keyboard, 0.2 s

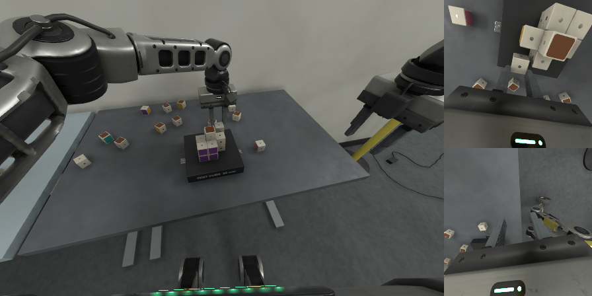R 315 234 231, 0 100 0, 37 0 -93, 51. L -14 333 420, 0 100 0, -98 0 -21, 30. Base. Head -2 49. Camera 1245, 0 75 66, 100 0 0

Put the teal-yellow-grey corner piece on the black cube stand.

L> a2 f22 s3 x10
